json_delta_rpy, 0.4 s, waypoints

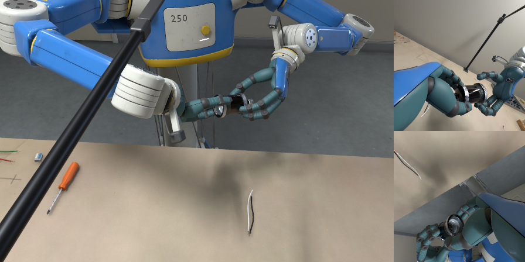R 533 -48 269, -14 97 -20, -56 -25 -79, 59, tips 15 10 125, 21 84 126, 4 83 125. L 524 11 260, 4 -94 -35, -99 -7 9, 38, tips 15 -19 124, 21 -71 125, 4 -73 125. Base. Camera 1058 -234 742, -69 19 -70, 27 96 0

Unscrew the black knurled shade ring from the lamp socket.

{"right": {"position": {"x": -0.6, "y": -0.3, "z": -2.0}, "rotation": {"roll": -3.5, "pitch": 16.4, "yaw": -3.7}, "thumb": {"thumb_x": -0.2, "thumb_y": 0.1, "thumb_z": 0.0}, "index": {"index_x": 0.0, "index_y": -0.1, "index_z": 0.0}}, "left": {"position": {"x": 0.6, "y": -0.1, "z": 0.0}, "rotation": {"roll": 0.0, "pitch": -1.2, "yaw": 0.0}, "grip": 0.24, "thumb": {"thumb_x": 2.3, "thumb_y": -29.1, "thumb_z": -8.0}, "index": {"index_x": -1.4, "index_y": 16.8, "index_z": -5.0}, "middle": {"middle_x": 1.0, "middle_y": 11.9, "middle_z": -3.2}}, "base": {"forward": 0.1, "left": -0.2, "turn_left": 0.0}}
